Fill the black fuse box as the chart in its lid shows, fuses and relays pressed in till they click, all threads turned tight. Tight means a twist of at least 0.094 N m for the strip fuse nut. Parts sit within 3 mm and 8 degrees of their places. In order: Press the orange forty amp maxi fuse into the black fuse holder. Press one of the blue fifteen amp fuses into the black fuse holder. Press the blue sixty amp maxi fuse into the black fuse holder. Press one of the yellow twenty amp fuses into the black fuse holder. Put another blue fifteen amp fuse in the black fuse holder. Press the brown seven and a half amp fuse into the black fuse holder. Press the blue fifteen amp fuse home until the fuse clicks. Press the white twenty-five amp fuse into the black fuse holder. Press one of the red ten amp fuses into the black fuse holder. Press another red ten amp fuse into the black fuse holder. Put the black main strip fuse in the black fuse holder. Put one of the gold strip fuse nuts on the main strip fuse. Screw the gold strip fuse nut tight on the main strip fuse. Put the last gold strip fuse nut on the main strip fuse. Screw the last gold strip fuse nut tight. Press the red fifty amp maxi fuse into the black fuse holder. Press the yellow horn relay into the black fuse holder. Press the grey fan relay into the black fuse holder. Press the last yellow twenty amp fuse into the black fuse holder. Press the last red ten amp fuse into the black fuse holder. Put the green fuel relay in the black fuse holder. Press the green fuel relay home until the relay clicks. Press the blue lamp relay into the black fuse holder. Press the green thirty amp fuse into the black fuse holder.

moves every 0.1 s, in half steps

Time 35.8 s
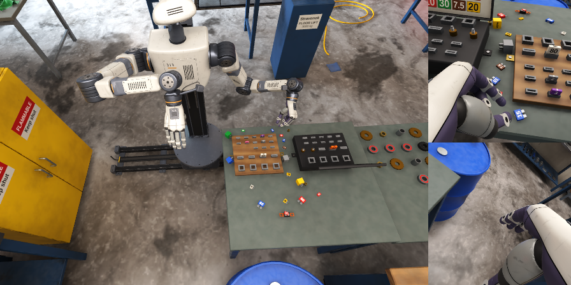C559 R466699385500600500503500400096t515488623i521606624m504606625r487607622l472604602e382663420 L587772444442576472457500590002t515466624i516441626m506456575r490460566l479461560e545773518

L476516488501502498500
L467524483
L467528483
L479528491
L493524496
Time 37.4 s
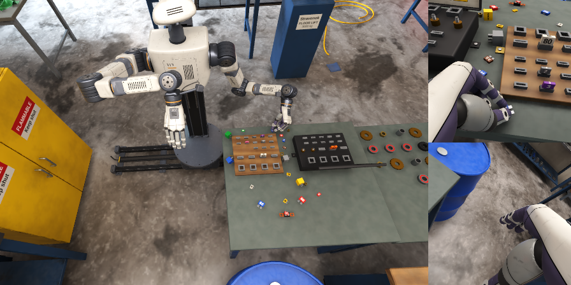C559 R465699385500600500503500400096t515488623i521606624m504606625r487607622l472604602e382663420 L580779440442577473458500591000t516460625i516444626m506456574r490460566l478461560e538775518

L498500499t500487494i503518494l501500497
L500492500m500500497r500500497
L500482500t501488496i503514495m500500497r500500497l501499497
L500470500t501492498i502509497m500500497r500500497
L500464500t501493498i501508497m500500497r500500497
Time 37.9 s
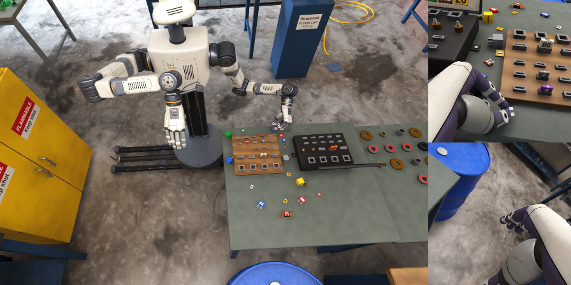C559 R466699385500600500503500400096t515488623i521606624m504606625r487607622l472604602e382663420 L580776440442577473458500591000t515462624i518447626m506456569r490460561l479460555e540775518

L500474500m500500497r500500497l500500498
Lm500500497r500499498l500499498
hold
hold
L500488500491506495500r499498499
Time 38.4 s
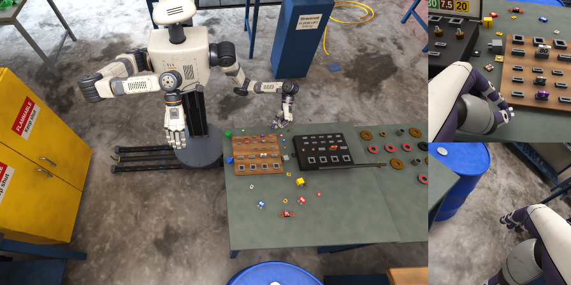C559 R466699385500600500503500400096t515488623i521606624m504606625r487607622l472604602e382663420 L580773440442577473458500591000t515462625i516447626m506456566r490459559l479459553e541774518

L497474500482514487500
L493462496473522480500
L488456490463528472500e496506483
L478460482460532467500e489508478
L469472472461534465500e485510477
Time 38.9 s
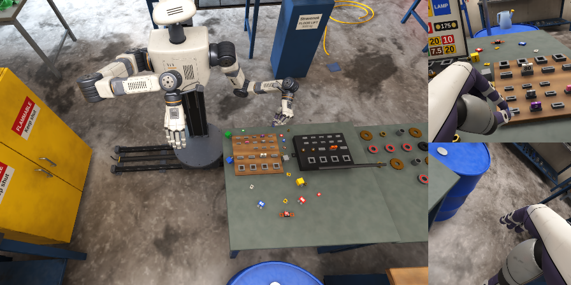C559 R466699385500600500503500400096t515488623i521606624m504606625r487607622l472604602e382663420 L578763438452580463481531593000t515462625i516447626m506456566r490458558l479459553e540775515

L460486461461534465500
L455496454463534464500
L452500452465534461500t501490497i501509497m500499499
L450500451465536458500t502489496i502511496m500499498r500500499l500500499
L449500452466536456500t501488495i502512495r500499498
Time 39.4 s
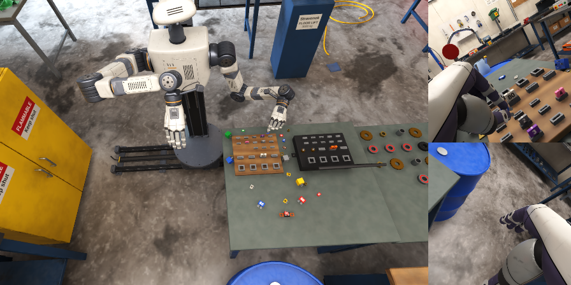C559 R466699385500600500503500400096t515488623i521606624m504606625r487607622l472604602e382663420 L567761425468580450527559577000t515462625i516447626m506455565r490458558l478459552e536778509

L449502452469534456500t502486495i503514494m500500498
L452500452471532457500t502485495i503515494
L450500451470532454500l500499499e499502470
L450500451473532451500e502500470
L449502452476532451500e509498474
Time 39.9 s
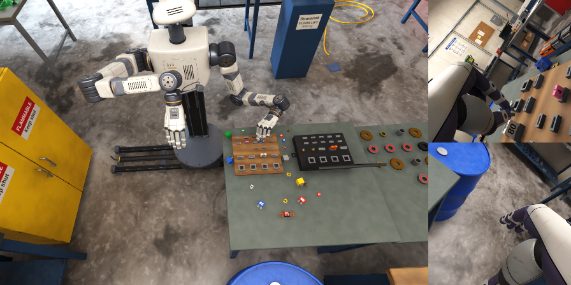C559 R466699385500600500503500400096t515488623i521606624m504606625r487607622l472604602e382663420 L554762411484576436571553546000t515462624i519448626m506455563r490457556l478458551e536778502

L452502452477532450500e515496476
L453504453478530448500e516496477
L464516465481528448500e517494488
L474532478483526452500e513496503
L486542491488520464500e504498514
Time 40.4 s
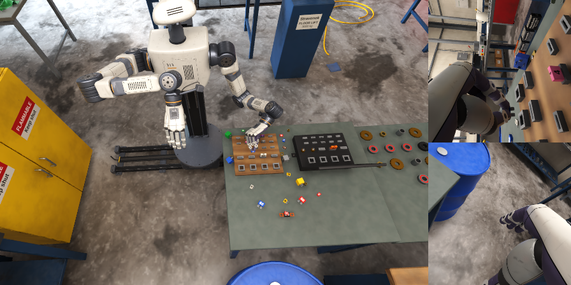C559 R466699385500600500503500400096t515488623i521606624m504606625r487607622l472604602e382663420 L544765400499567426597518515000t515462624i519448626m506455563r490457556l478458551e540777498

L494542498492512478500t501489497i499510496
L500526500t501493498i498507498
L500510500500502497500m500500501r500500501l501501501
Lm500500502r500501501
hold
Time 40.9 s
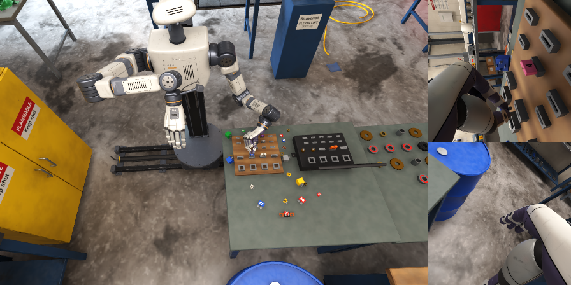C559 R466699385500600500503500400096t515488623i521606624m504606625r487607622l472604602e382663420 L543771400502565424599508509000t514462625i516448626m506455564r490457557l478459552e539777500

L502500501
L502504501498498496500
L502510501499498492500
L502512501
L500510500500500497500
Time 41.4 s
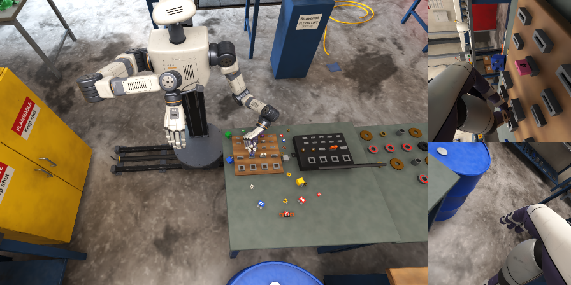C559 R466699385500600500503500400096t515488623i521606624m504606625r487607622l472604602e382663420 L544772400505564424599504510000t514462625i517448626m506455565r490458557l478459552e539777502

L500506500
L500504500
hold
L500500500
L500500500
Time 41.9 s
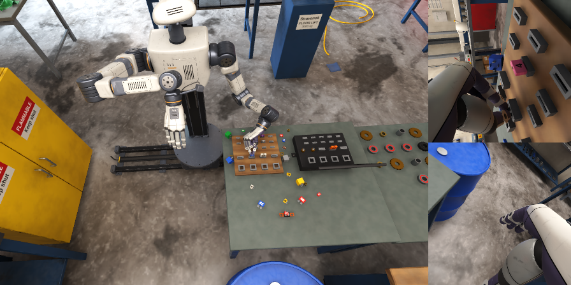C559 R466699385500600500503500400096t515488623i521606624m504606625r487607622l472604602e382663420 L544773400505564424599504510000t514462625i517448626m506455565r490458557l478459552e539777502

L500504500
L500508500r500500501l500500501
Lt501496498i500502498m500501503r500500502
Lt501501499i500496499m500501507r500503504l500501503
L500502500t501504500i499489501m500501508r500501505l501502506
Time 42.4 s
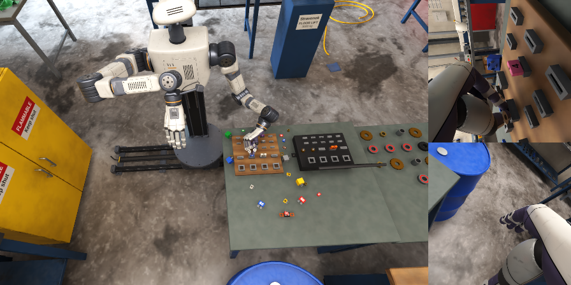C559 R466699385500600500503500400096t515488623i521606624m504606625r487607622l472604602e382663420 L544774400505564423599504510000t515463624i516447626m506456570r490460560l478460554e538777503

Lt501505500i499490499m500500506
Li499491499m500500502r500500502l501501504
Lt500502500i499495499m500500501r500500502l500500502
Li500499500m500500501r500500502
L500496500i500501501r500500502
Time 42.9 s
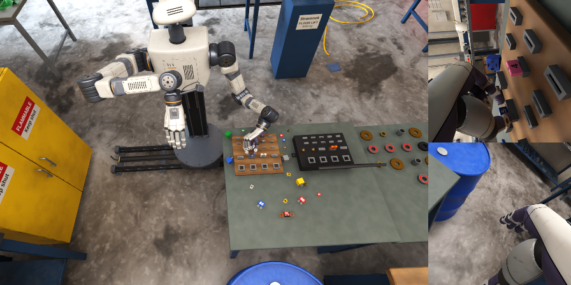C559 R466699385500600500503500400096t515488623i521606624m504606625r487607622l472604602e382663420 L544774400505564424599504510006t515468624i516437625m506456574r490459565l478461559e538777503

L500484500r500500502
L500472500
L500464500i500501500
L500464500
L500476500
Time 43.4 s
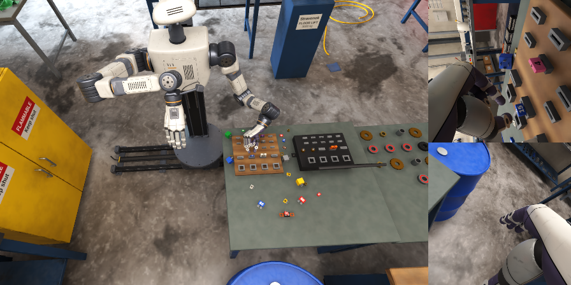C559 R466699385500600500503500400096t515488623i521606624m504606625r487607622l472604602e382663420 L544767400505564424599504510005t515468624i516439625m506456574r490459566l478461559e541776500

hold
hold
hold
Le512496505
Le543484523
L500500500e569470539
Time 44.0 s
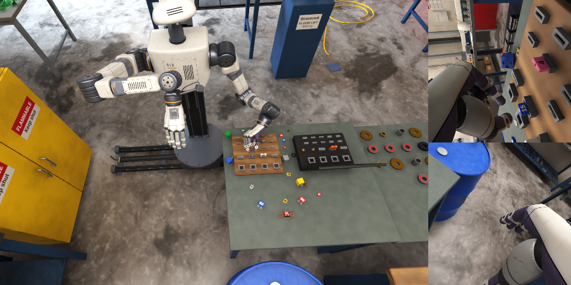C559 R465699385500600500503500400096t515488623i521606624m504606625r487607622l472604602e382663420 L544766400505564424599504510005t515468624i516439625m506456574r490459566l478461559e546775502

Le578458541
Le576452537
L500500500e574448533
Le572444529
Le572438523
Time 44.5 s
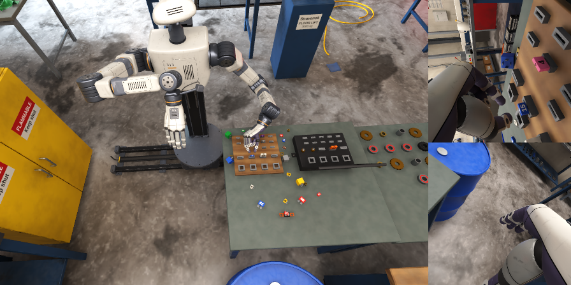C559 R466699385500600500503500400096t515488623i521606624m504606625r487607622l472604602e382663420 L544766400505564424599504510005t515468624i516439625m506456574r490459566l478461559e566762512

Le567436519
Le562432513
Le543450507
L500500500500500500500
hold
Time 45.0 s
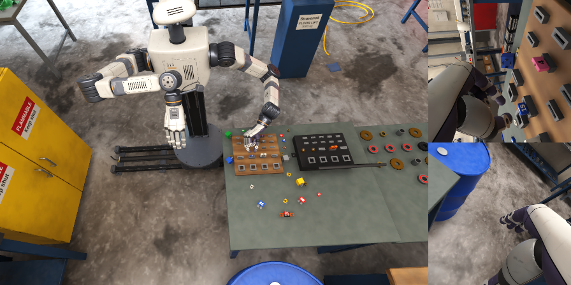C559 R466699385500600500503500400096t515488623i521606624m504606625r487607622l472604602e382663420 L544766400505564424599504510005t515468624i516439625m506456574r490459566l478461559e579749515

hold
L501498498505494507500t500501500i500499500
L501496498510486516500
L501496496517476527500
L502494494522468534500
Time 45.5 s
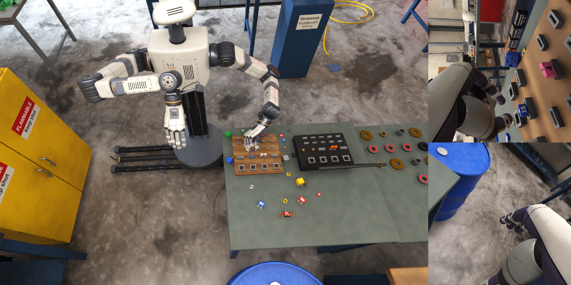C559 R466699385500600500503500400096t515488623i521606624m504606625r487607622l472604602e382663420 L544766400505570429597514521006t515469624i516438625m506456574r490459566l478461559e578750515

L504492493525462536500
L504492493526458535500
L502492491527456533500
L502494491527456530500
L504494493528454529500
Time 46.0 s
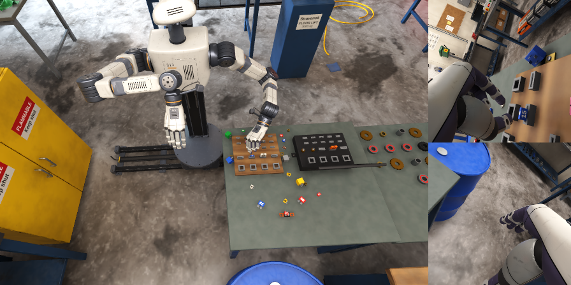C559 R466699385500600500503500400096t515488623i521606624m504606625r487607622l472604602e382663420 L545765398504586449574532559006t515469624i516438625m506456574r490459566l478461559e576752512

L502492494527450527500e480526478
L501492493526448525500e476530470
L502494491529448521500e478526458
L503494490529450519500
L502494491528448516500
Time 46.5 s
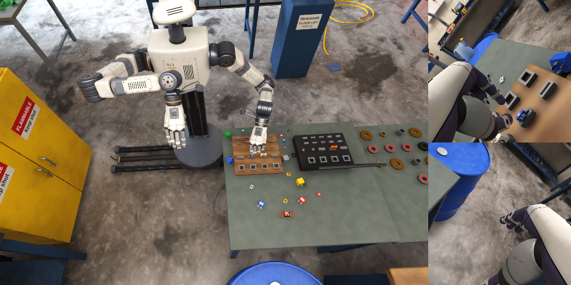C559 R466699385500600500503500400096t515488623i521606624m504606625r487607622l472604602e382663420 L546763397501597474531524592006t515469624i516438625m506456574r490459566l478461559e571758503

L504496493527448512500
L504496493525452508500
L502506494519462505500
L500516497513476503500
L498514499
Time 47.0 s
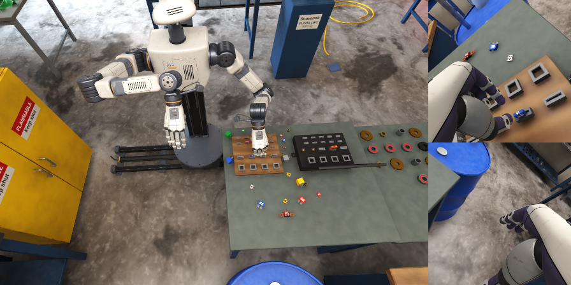C559 R466699385500600500503500400096t515488623i521606624m504606625r487607622l472604602e382663420 L546764396500600492494508600006t515469624i516438625m506456574r490459566l478461559e568761491

hold
L500500500500500500500
hold
L500504500
L494520501501502498500
L490534499503504500500
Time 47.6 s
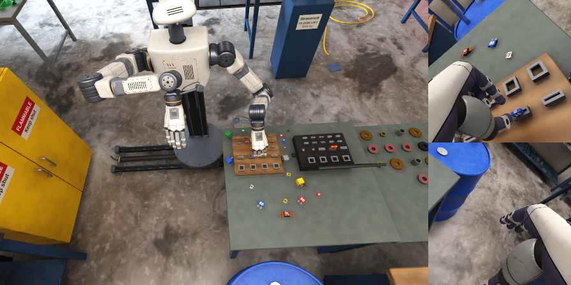C559 R466699385500600500503500400096t515488623i521606624m504606625r487607622l472604602e382663420 L546767396500600495492505600006t515469624i516438625m506456574r490459566l478461559e568761491

L493538499
L497532500
L497520500
hold
L500500500
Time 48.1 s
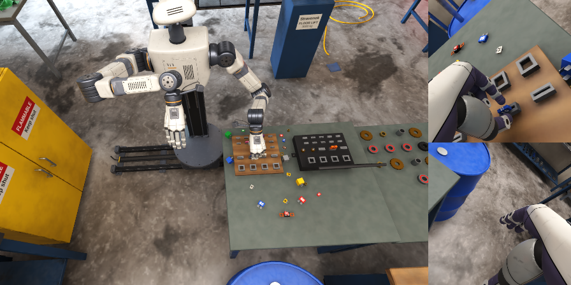C559 R466699385500600500503500400096t515488623i521606624m504606625r487607622l472604602e382663420 L545773396500600496493504600006t515469624i516438625m506456574r490459566l478461559e566763493

Lt500495500i500505500
hold
Lt500495500i500505500
Lt500496500i501505500
Lt500496500i501505500
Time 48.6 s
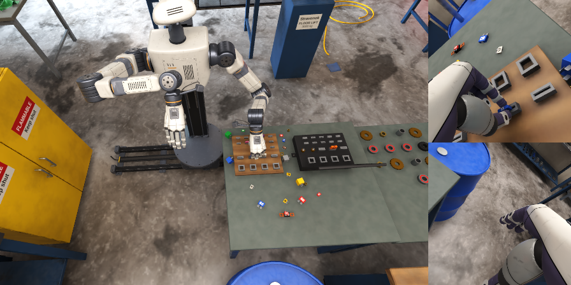C559 R466699385500600500503500400096t515488623i521606624m504606625r487607622l472604602e382663420 L545773396500600496493504600000t515463624i516444626m506456574r490459566l478461559e566763493

Lt500496500i501506500
Lt500497499i500504499
Lt501492497i501508496m500500498r500500498l501500499
Lt501488495i502513494m500500497r500500497l501500497
Lt501487495m500500497
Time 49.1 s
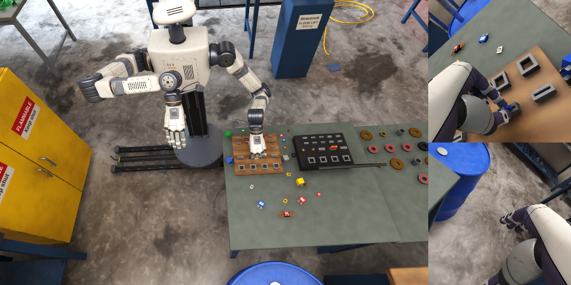C559 R466699385500600500503500400096t515488623i521606624m504606625r487607622l472604602e382663420 L545773396500600496493504600000t515462624i516446625m506456572r490459564l479461558e566763493

Lm500500497r500500497l501500497
L500492500m500500497r500500497
L500484500m500500497l500500498
L500474500m500500497r500500497l500500498
L500470500
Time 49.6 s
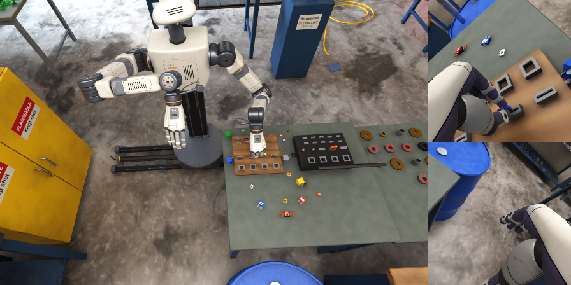C559 R466699385500600500503500400096t515488623i521606624m504606625r487607622l472604602e382663420 L545769396500600495493504600000t515461624i516446625m506456568r490460560l479461554e567762492

L500480500m500500497r500499497l500499498
hold
Lm500500497r500499498l500499498
hold
L501496498
L501478498m500499498r499499499l500499499
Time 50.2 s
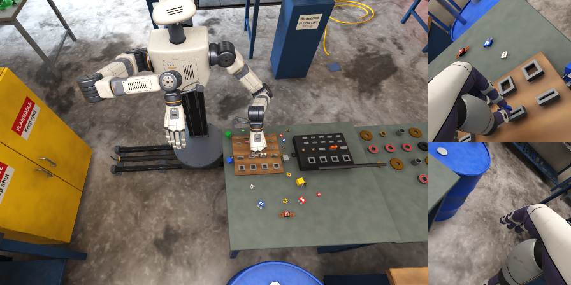C559 R466699385500600500503500400096t515488623i521606624m504606625r487607622l472604602e382663420 L545768396500600496493504600000t515461624i516446625m507456564r490459557l479459552e567761490

L507458501
L530440504
L559436507e527472489
L589456512e528476513
L608484514
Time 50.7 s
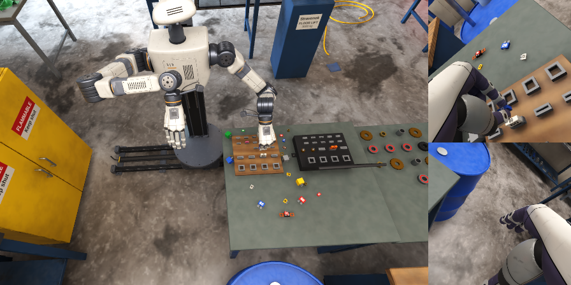C559 R465699385500600500503500400096t515488623i521606624m504606625r487607622l472604602e382663420 L556754398500600495493505600000t515461624i516446625m507455563r490458556l478458551e573756488

L616498513
L618500515
L618500515
L618500515498502499500
L618500515
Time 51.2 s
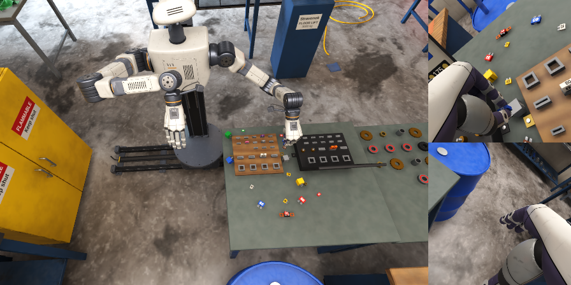C559 R466699385500600500503500400096t515488623i521606624m504606625r487607622l472604602e382663420 L588754402500600495494505600000t515461624i516446625m507455563r490458556l478458551e579751497

L616500513
L618500515
L618500515
L616500513
L616500513
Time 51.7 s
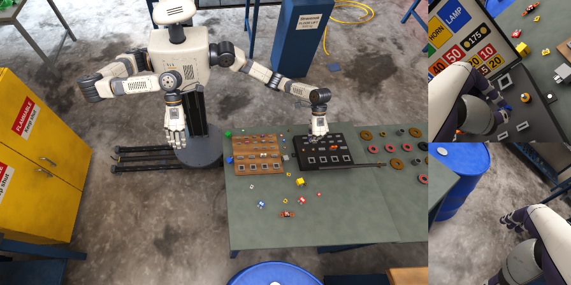C559 R466699385500600500503500400096t515488623i521606624m504606625r487607622l472604602e382663420 L619754407499600495495505600000t515461624i516446625m507455563r490458556l478458551e585743497

L616500513
L613502514
L605514515
L589530512498500499500
L552542507
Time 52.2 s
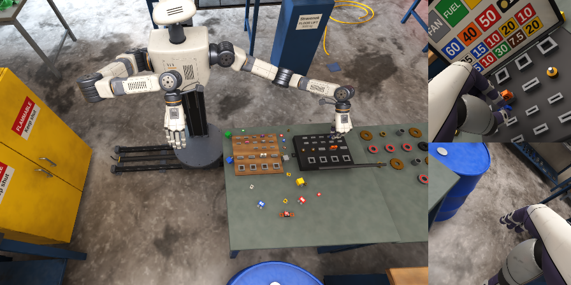C559 R466699385500600500503500400096t515488623i521606624m504606625r487607622l472604602e382663420 L648757411499600494495506600000t515461624i516446625m507455563r490458556l478458551e591730490

L517544501
L500530500
hold
L500500500
Lt502488496r500499499
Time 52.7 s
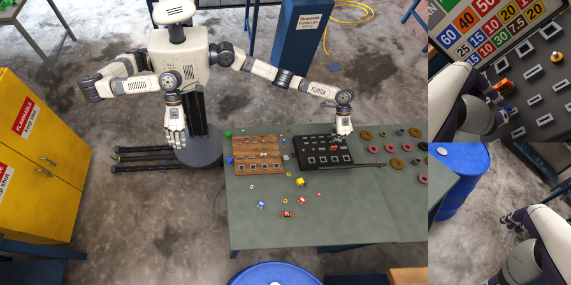C559 R466699385500600500503500400096t515488623i521606624m504606625r487607622l472604602e382663420 L650763411500600494495506600000t515461624i516446625m507455563r490458556l478458551e590731489

L498502499
L500508497500502500500
L500516497501506498500
L501518498
L500516500502502501500
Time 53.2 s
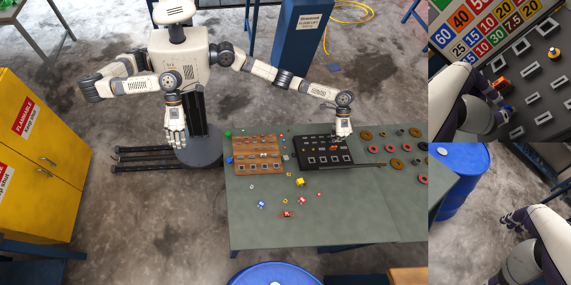C559 R465699385500600500503500400096t515488623i521606624m504606625r487607622l472604602e382663420 L650765411500600495498505600000t516461624i516446625m507455563r490457556l478458551e590731488

L500514500
hold
hold
L506514502t502486495i503514495
L509516502t502484494i503516494
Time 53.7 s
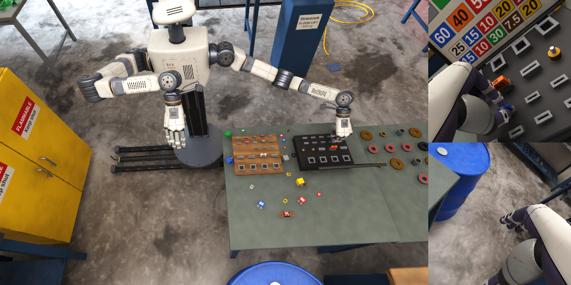C559 R465699385500600500503500400096t515488623i521606624m504606625r487607622l472604602e382663420 L650766411500600495498505600000t516461624i517446626m507455562r490457556l478458551e590731487

L509516502
L504514501
L496514502i502517492
L492514501
L492514501
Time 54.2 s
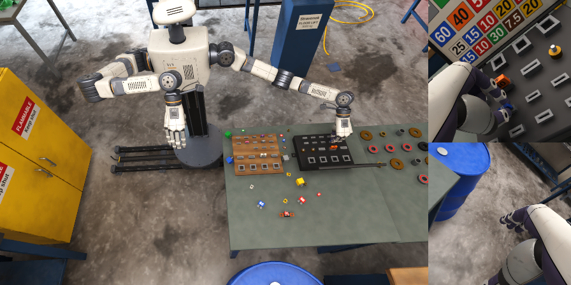C559 R466699385500600500503500400096t515488623i521606624m504606625r487607622l472604602e382663420 L651766411500600494497506600000t517460624i522446626m507455562r490457556l478458551e590731487

hold
hold
L489514501t502485494i497518492
L487516500
hold
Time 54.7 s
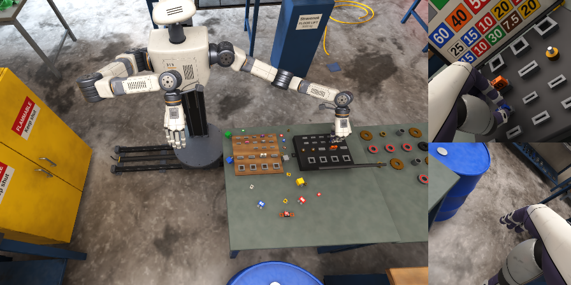C559 R465699385500600500503500400096t515488623i521606624m504606625r487607622l472604602e382663420 L649766411500600494497506600000t514460623i516446625m507455562r490457556l478458551e590732488

Lt506485495i503517494
L503516500503500503500
L510516501
hold
hold
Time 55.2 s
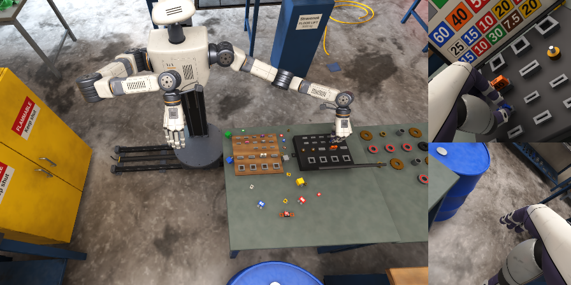C559 R465699385500600500503500400096t515488623i521606624m504606625r487607622l472604602e382663420 L650766411500600495498505600000t515460624i516445626m507455562r490457556l478458551e590731487

L504516501
hold
hold
L500508500500500500500t505487495i503516493
L500500500t504490497i502512495
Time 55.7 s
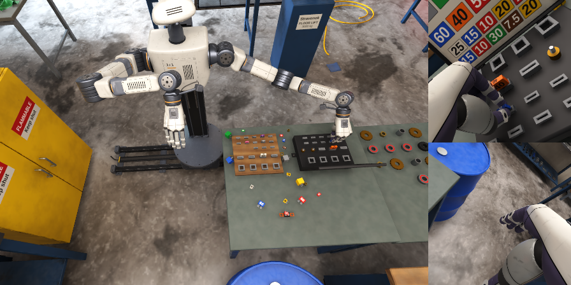C559 R465699385500600500503500400096t515488623i521606624m504606625r487607622l472604602e382663420 L650766411500600495498505600000t515460624i516446626m507455562r490457556l478458551e590731487

L500500500500500500500t501497499i500504499
L500500500t500501500i500499500
Lt500503500i500497500
Lt500504500i499495500
Lt500508500i499492499m500501505r500502504l500501504
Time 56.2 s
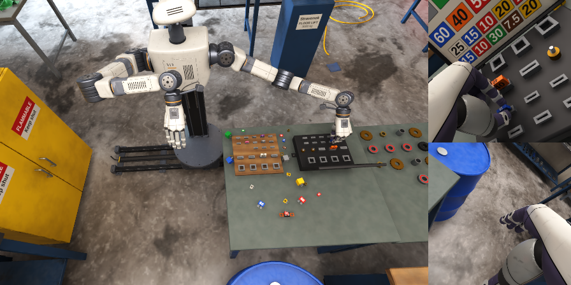C559 R466699385500600500503500400096t515488623i521606624m504606625r487607622l472604602e382663420 L650766411500600495498505600001t515464624i516441626m507455563r490457556l478458551e590731487

Lt500506500i499494499m500501504r500501504l500501503
Lt500503501i500497500m500501508r500502507l501502506
L498496499m500500505l500500503
L498482499500496500500i500501500r500500504l500500503
L500472500500488500500m500500502r500500502l500500502
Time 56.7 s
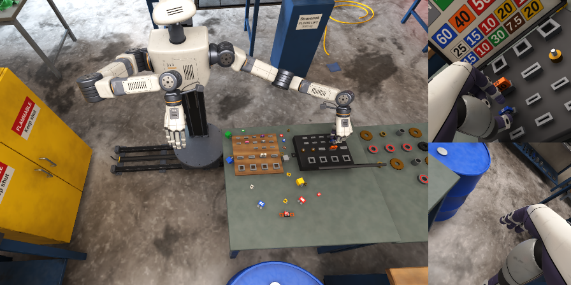C559 R466699385500600500503500400096t515488623i521606624m504606625r487607622l472604602e382663420 L650764411500600495495505600007t515469625i515437625m507456571r490459564l478460557e590731488

L502476501500470500500m500500502r500500502
L500488500502452501500t500494499i500505500m499500503r500500502l501501502
L499494502502440504500i500504500
L500496500502436504500i500505500r500500501
L500496500502434501500i500502499
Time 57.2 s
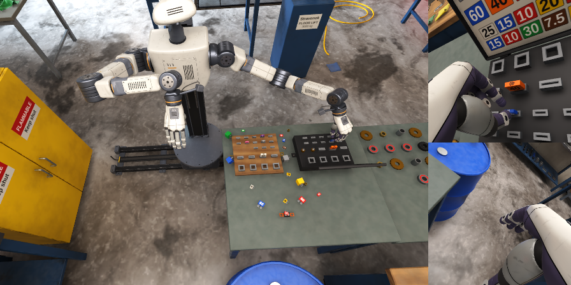C559 R466699385500600500503500400096t515488623i521606624m504606625r487607622l472604602e382663420 L650761411500600496449503586000t515463624i516442625m506456574r490460566l479461559e589736494

L498496499502434501500t501494498i501506498m500500499r500500499l500500499
L498494499503432503500t500499500i500502500m501500500r500501500l501500500
L498494499503432503500t501495499i501506499m500500499r500500498l500500499
L500494500502434501500t501492497i502509497m500500497r500500497l501500497
L500496500502434501500t500503501i500498501m500500501r500500501l500500501
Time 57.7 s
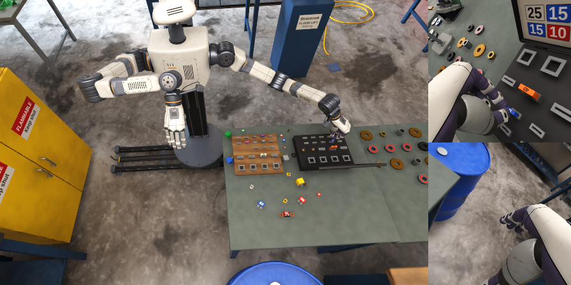C559 R466699385500600500503500400096t515488623i521606624m504606625r487607622l472604602e382663420 L650759411500600498409501540000t516459623i517448624m506456572r490460564l479461557e587738491

L500494500502434501500t499503501r500500502
L500496500502438501500l500500502
L500502500503452500500
L498508499503468500500
L500508500500484500500
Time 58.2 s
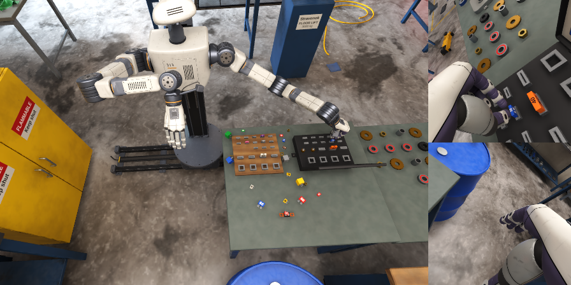C559 R466699385500600500503500400096t515488623i521606624m504606625r487607622l472604602e382663420 L650759411501600500400501498000t515462624i516444626m506456574r490460566l479461560e586737481

hold
hold
hold
L500514500502500501500
L501530498503500503500
